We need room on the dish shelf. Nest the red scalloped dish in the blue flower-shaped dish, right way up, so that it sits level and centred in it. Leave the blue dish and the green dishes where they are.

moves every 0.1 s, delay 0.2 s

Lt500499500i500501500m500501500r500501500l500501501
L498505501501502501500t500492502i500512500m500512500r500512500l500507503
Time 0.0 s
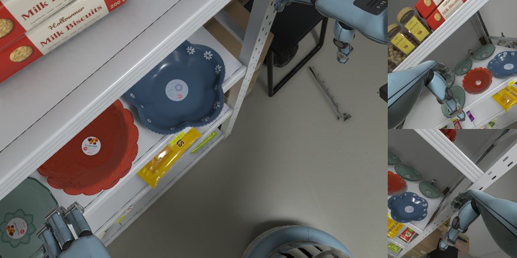C578 R546655327500600500432500573108t516523626i525655627m507655627r489656622l472656603e628660310 L465655241500600500568500427108t516477626i525345627m506345627r489344622l472344603e478655154

L495514503503504502500t500490502l500509503
L490525505506506503500t500489500i500512500m500512500r500512500l500512501
L486535508509509504500t500489499i500512500m500512500r500512500l500511499
L484541509510511505500t500489499i500512500m500512500r500512500l500511499
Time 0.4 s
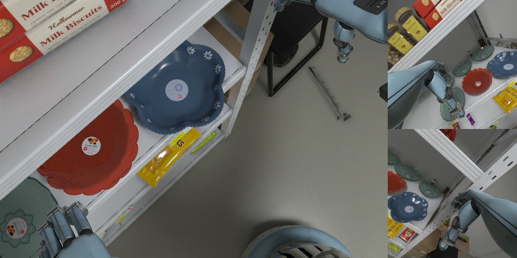C578 R546655327500600500432500573108t516523626i525655627m507655627r489656622l472656603e628660310 L464658242499600502566502425100t516471628i525355627m506354627r489354622l472351607e478657152

L484543510510512505500i500512500m500512500r500512500l500511500
L483544511511512505500t500493499i500512500m500512500r500512500l500512500
L482545511511512505500t500491500i500512500m500512500r500512500l500512500
L482546510511512505500t500488500i500505500m500505500r500505500l500505500
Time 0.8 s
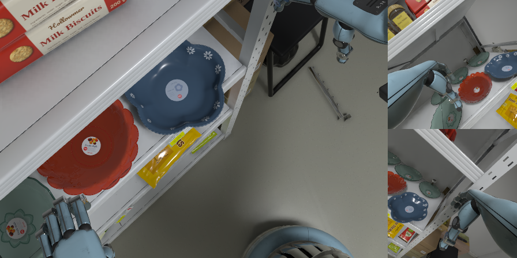C578 R546655327500600500432500573108t516523626i525655627m507655627r489656622l472656603e627660310 L456678248493598519550520416070t516457628i525370627m506370627r489370622l473368606e481670140

L482545510511512505500t500488500i500505500m500505500r500505500l500504500
L483545510510511505500t500499500i500501500m500501500
L484546512510510505500t500497500i500506500m500505500
L487545514508509504500t500495500i500502500m500502500
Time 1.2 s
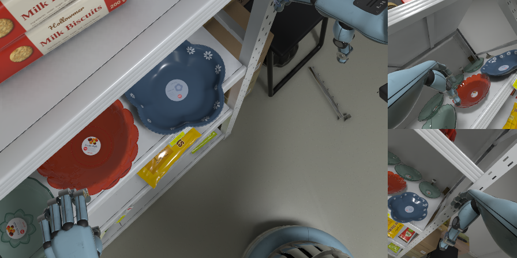C578 R546655327500600500432500573108t516523626i525655627m507655627r489656622l472656603e628660310 L448698253491593536531537412049t516445628i525380627m506379627r489379622l472377606e485687135

L490541515506507504500t500495500
L494534513504504503500t500496499
L497524510502502502500t500497500i500503500m500502500
R501499499 L499513506501501501500t500501500i500499500m501500500
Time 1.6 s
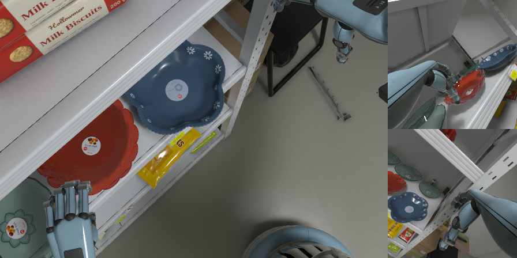C578 R546655327500600500432500573108t516523626i525655627m507655627r489656622l472656603e627660310 L442717260492587548518548414043t516442628i525383627m506382627r489381622l472378606e488704142

Lt500499500i500499500m500499500
L500500500m500499500
Lt500499500
Li500501500m500501500r500501500l500501500
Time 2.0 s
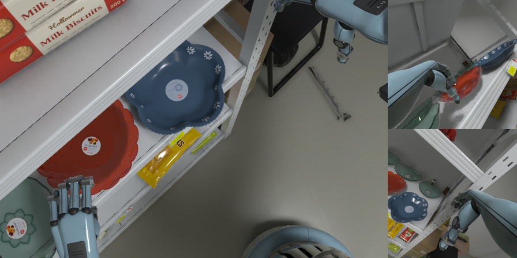C578 R546655327500600500432500573108t516523626i525655627m507655627r489656622l472656603e628660310 L442722263491587549516550415042t516441627i525382627m507382627r489381622l472378606e490711147

L500502502t500491500i500512500m500512500r500512500l500512500
L499507506t500489499
L498511509i500505500m500506500r500506500l500505500
L498513511t500495500i500499500r500504500l500503500
L499512510500500501500t500496500i500501500m500499500r500502500
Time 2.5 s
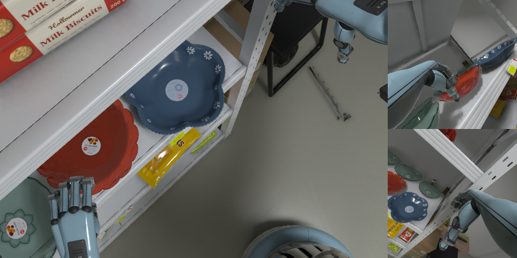C578 R546655327500600500432500573108t516523626i525655627m507655627r489656622l472656603e628660310 L442723264491587549516550415026t516433627i525391627m507391627r489390622l472387606e490711148

L499510508t500499500i500503500m500503500
L499506505t500499500m500502500
L500503502t500495499i499504499m500503499
Lt500492498i499505499m500503499
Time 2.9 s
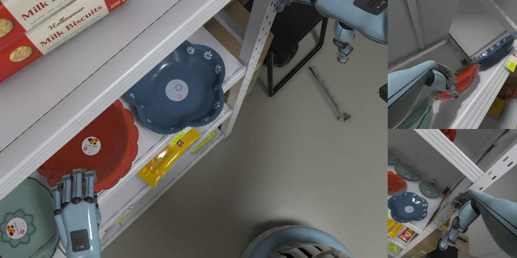C578 R546655327500600500432500573108t516523626i525655627m507655627r489656622l472656603e628660310 L441728268491587549515550415018t517427627i525393627m507392627r489393622l472390606e491715154

Lt499503500i501500500m500501500
Lt500504500i501498501
Lt500507501
Lt500503500
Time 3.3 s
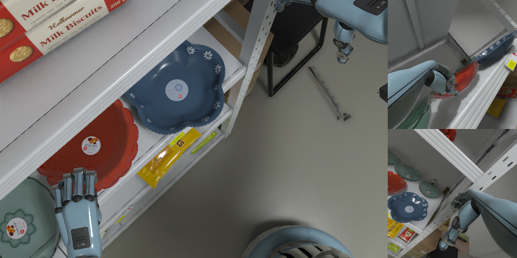C578 R546655327500600500432500573108t516523626i525655627m507655627r489656622l472656603e628660310 L441729269491587549515550415009t517422626i524397627m507395627r489393622l472390606e491715154

L500499499
hold
hold
L500499500t500498500i500502500m500501500r500501500l500501500
Lt500494500i500506500m500505500r500505500l500505500
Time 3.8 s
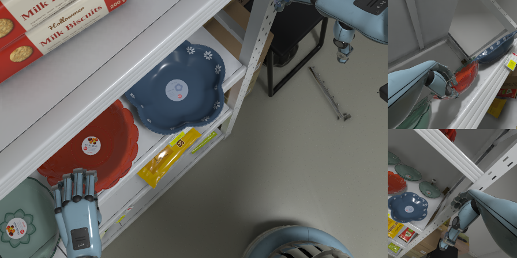C578 R546655327500600500432500573108t516523626i525655627m507655627r489656622l472656603e628660310 L441729269490587549515550415017t516428626i525394628m507394627r489393622l472390606e491715154

Lt500494500
Lt500495500i500506500m500505500r500505500l500505500
Lt500501500i500506500m500505500r500505500l500505500
Li500506500m500505500r500505500l500505500
Lt500496499m500505500r500505500l500505500
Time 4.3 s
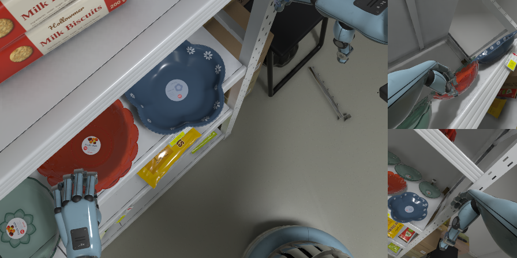C578 R546655327500600500432500573108t516523626i525655627m507655627r489656622l472656603e628660310 L441729269490587549515550415007t516423627i525400628m507399627r489398623l472395606e491715154

Lt500501500i500501500m500504500r500505500l500505500
Lt500495499
L500497499502500501500t500502501i499504499m500501500r500501500l500506500
L500494499506500502500t501494498i498508497m500502499r500502499
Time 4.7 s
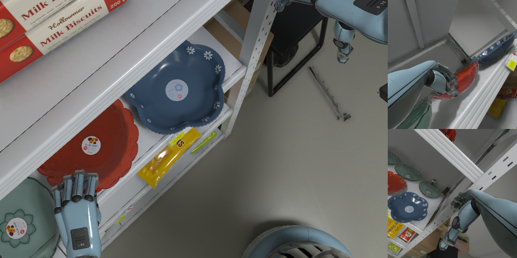C578 R546655327500600500432500573108t516523626i525655627m507655627r489656622l472656603e628660310 L441729269490587549515550415001t516423627i525405628m507405627r489403623l472401606e491715154

L501489499510500503500t501488496i497512496m499504498r500503499
L501483498514501505500t502486494
L501481497517501506500t502483492i497512496m499509498
L501481498518500506500r500503499
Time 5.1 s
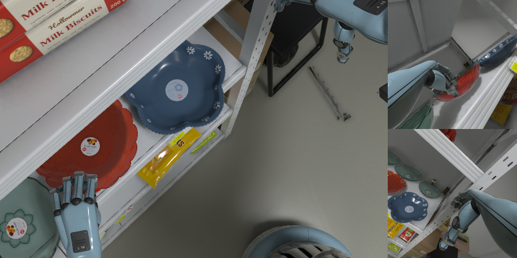C578 R546655327500600500432500573108t516523626i525655627m507655627r489656622l472656603e628660310 L441726269488582557514558420000t516423627i524408627m506407626r489405622l472407606e494719155

L504479500518500505500i498513496
L510475504517501505500i499513495r500503499
L521474511514500504500i498514494
L533477520510499503500e519514512
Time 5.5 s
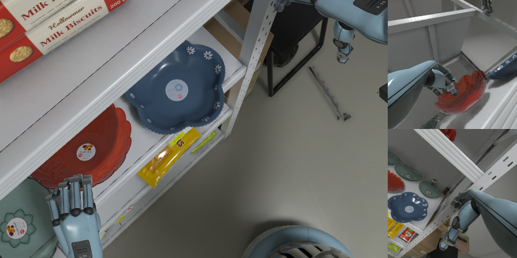C578 R546655327500600500432500573108t516523626i525655627m507655627r489656622l472656603e627660310 L441716269482563576507578438000t516421624i523408628m506409627r489406622l472407606e503729163

L541485525506499501500e519513507
L545493528503498500500e518512505
L546498528501498500500e517510504
L547499528501498501500e512507503
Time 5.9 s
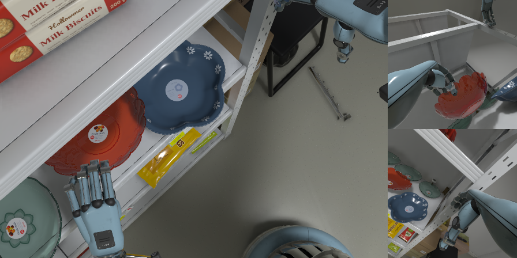C578 R546655327500600500432500573108t516523626i525655627m507655627r489656622l472656603e627660310 L454706277479549584504587450000t516421624i522407629m506409627r489407623l472407606e511735168

L547500528501498501500t501486496r500503499e506503502
L546502529500498500500e491495499
L544505527500498500500e482489500
L542510524e493496508
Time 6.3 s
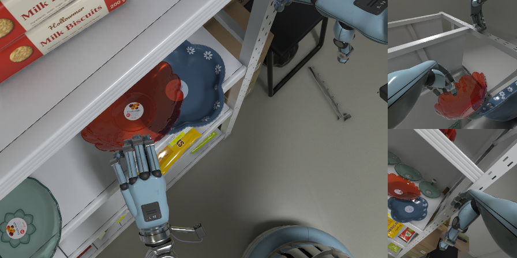C578 R546655327500600500432500573108t516523626i525655627m507655627r489656622l472656603e628660310 L475706290475549584506587451000t516421624i522407629m506409627r489407622l472407606e516738169

L534512520e508505514
L524509514e514507513
L514506508e511505508
Le505502503
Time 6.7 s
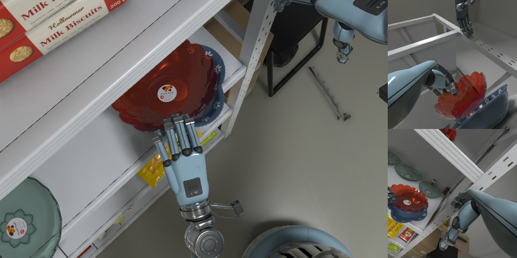C578 R546655327500600500432500573108t516523626i525655627m507655627r489656622l472656603e627660310 L493711301474549583508587451000t516421624i522407629m506409627r489407623l472407606e513737172

Le500501500
Le500500500
Le500500500
Lt500486496i499515493
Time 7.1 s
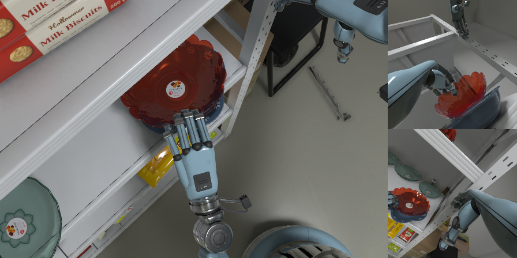C578 R546655327500600500432500573108t516523626i525655627m507655627r489656622l472656603e628660310 L496713303474549583507587451000t516421624i522407629m506409627r489407623l472407606e516738173

L500499499501500500500
Le501501500
L499503500501500501500t501486495i502516492m500507496e494496499
L498506499503502503500e488493497
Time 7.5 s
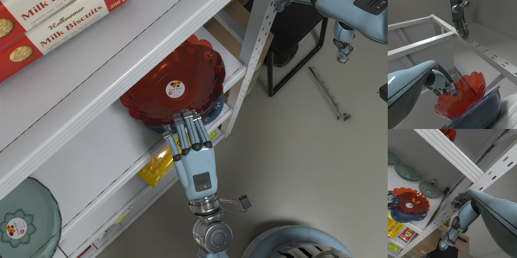C578 R546655327500600500432500573108t516523626i525655627m507655627r489656622l472656603e627660310 L496712303474549583507587451000t515422624i519408628m505410627r489408622l472407606e516738174

L499510499505504504500e477485496
L499514499506506504500i498513494e466477498
L498515499507507504500i498511495
L497516499506506505500
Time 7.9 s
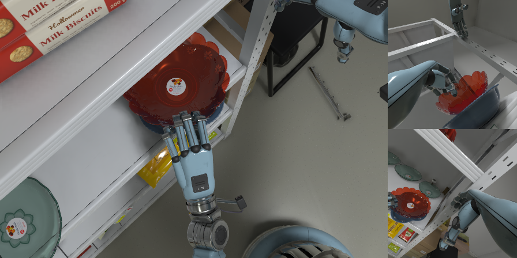C578 R546655327500600500432500573108t516523626i525655627m507655627r489656622l472656603e628660310 L496715303475544586503589455000t515423624i525409628m505410627r489406623l472407606e511735172

L498513499504504504500
L499512499502503502500i496509495r500504498
L500508499
L500503500
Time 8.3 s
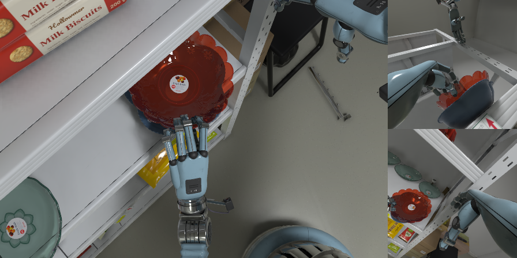C578 R546655327500600500432500573108t516523626i525655627m507655627r489656622l472656603e627660310 L495722303479535591493593463000t515423624i527410628m505410627r489406623l472407606e501727175

hold
hold
Lt501487497
L500499499t500496500i498505498m500503498r500501499
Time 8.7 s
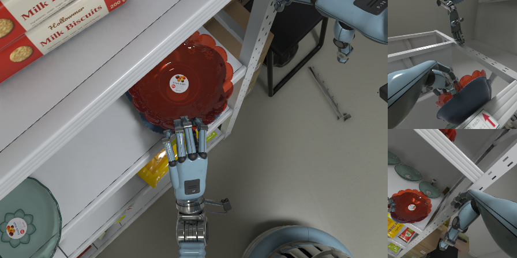C578 R546655327500600500432500573108t516523626i525655627m507655627r489656622l472656603e627660310 L495724303481534592492593464000t515423624i526409628m505410627r489407622l472407606e500726175

Lt500501500i500499500m500499500r500499500
L500497499t500502500i500497500m500497500r500497500l500497500
L500495499t500503500i501495500m500495500r500495500l500495500
L501494498t500511502i501486499m499484500r500483500l500484500
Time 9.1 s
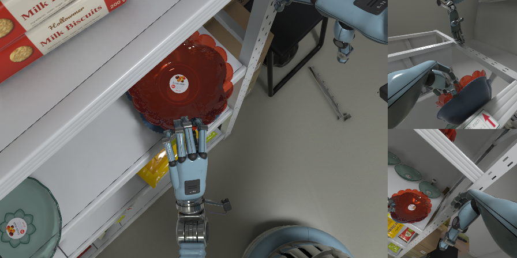C578 R546655327500600500432500573108t516523626i525655627m507655627r489656622l472656603e627660310 L495724303481535592492593464000t515424625i526409628m505410627r489407622l472407606e500726175

L501494497t500516502i499483498m500486500l500485501
L502495495t501515502i499484499m501492500r500494500l500488501
L502497492t501504501i498493500m501493500r500496500l501492499
L503499491t500496499m501495500
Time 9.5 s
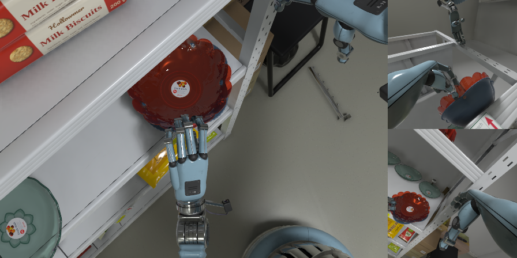C578 R546655327500600500432500573108t516523626i525655627m507655627r489656622l472656603e627660310 L495721302480534592492593464022t515435627i527395628m505396627r489392623l472394607e500726174

L503500491t500493497i499501500
Lt500494497m501498500
L500500498t501496498
hold
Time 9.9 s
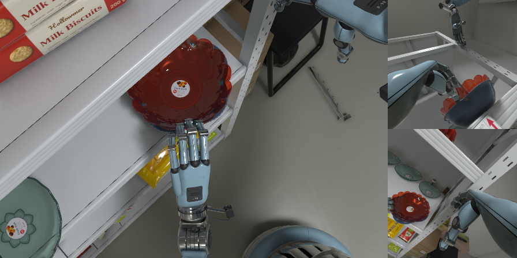C578 R546655327500600500432500573108t516523626i525655627m507655627r489656622l472656603e627660310 L496721299481535592492593463032t516438629i526388627m506390627r489389623l473386606e500727170

hold
L500500500498499498500
L499500500495499496500
L499500499494499495500
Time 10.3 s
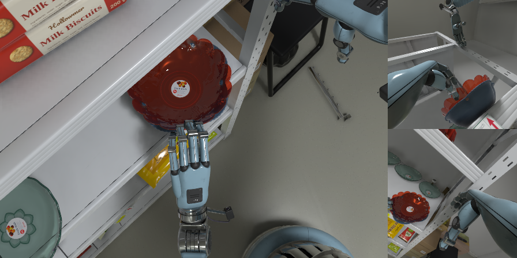C578 R546655327500600500432500573108t516523626i525655627m507655627r489656622l472656603e627660310 L496721298480535592493593463028t517433626i525389627m507389627r489388623l473386606e500727170

L499500498494499495500
L499501499494499495500
L499500499494499495500
L499501499494499494500e515511496
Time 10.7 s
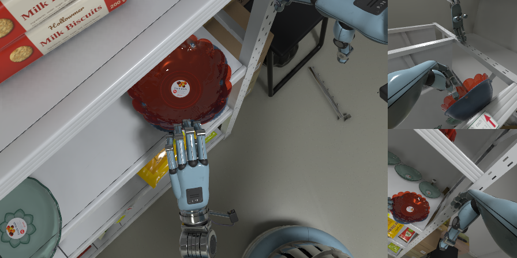C578 R546655327500600500432500573108t516523626i525655627m507655627r489656622l472656603e627660310 L496722297482545588500589454028t517433626i525389627m507389627r489388623l473386606e502729167

L500500499494499494500
L500499500495499496500
L499501499496499497500
L499503499498499498500
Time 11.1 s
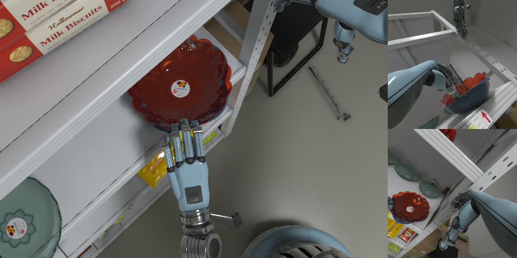C578 R546655327500600500432500573108t516523626i525655627m507655627r489656622l472656603e628660310 L495722297485555582508584446028t517433626i525389627m507389627r489388623l473386606e509734165

L499506501
L499507502
L499507502
hold
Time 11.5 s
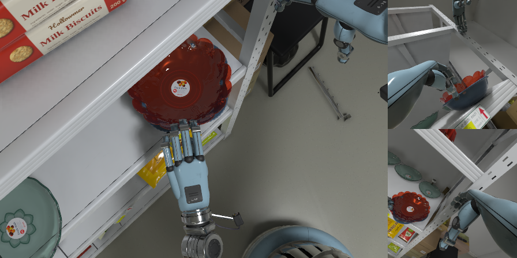C578 R547655327500600500432500573108t516523626i525655627m507655627r489656622l472656603e628660310 L495724297486557581511582444028t517433626i525389627m507389627r489388623l473386606e516738166

hold
hold
L501492496t500506501i499494500m500494500r500494500l500494500
L501484490t499518501i500479500m500483500r500484501l500482500
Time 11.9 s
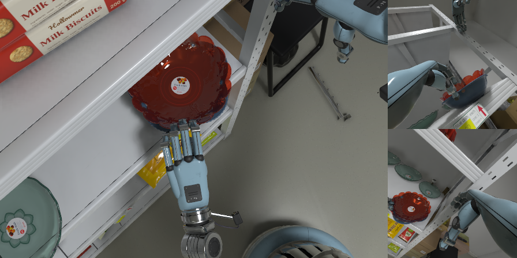C578 R546655327500600500432500573108t516523626i525655627m507655627r489656622l472656603e628660310 L495726298486557581511582444028t517433626i525389627m507389627r489388623l473386606e513737166

L498479480i500482500m500483500r500484500
L495476472i500489500r500488499
L493477468r500495499
L493479469t500503500
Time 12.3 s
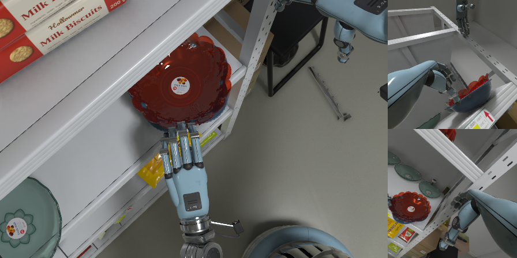C578 R547655327500600500432500573108t516523626i525655627m507655627r489656622l472656603e628660310 L494719291486558581511582443059t516447628i525371627m507373627r489373623l473369606e523742165

L494484477
L496489485
L498494493
L500498498
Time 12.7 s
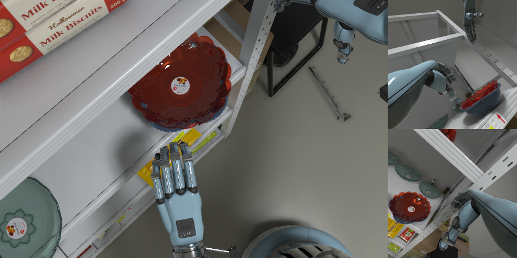C578 R546655327500600500432500573108t516523626i525655627m507655627r489656622l472656603e627660310 L491711280486558581511582443063t516451628i525371628m507371627r489370622l473368606e527743159

hold
hold
hold
hold
